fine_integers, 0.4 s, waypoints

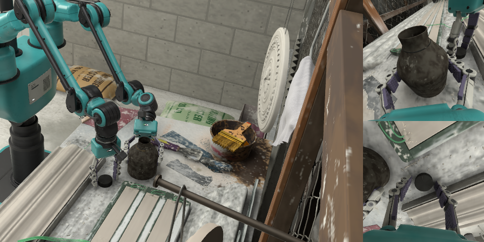R 627 -434 22, 0 0 -100, -63 -77 0, 64. L 721 -338 56, 30 -89 -34, -95 -32 0, 98. Camera 1082 -1419 994, -18 81 -55, 95 30 12
62701,-43448,2209,-29573,10532,-69,6374,72100,-33768,5591,17362,-12504,12172,9805

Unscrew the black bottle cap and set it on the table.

62576,-43633,5975,-29521,10656,-38,6378,73281,-31942,8856,17797,-12760,12378,8797
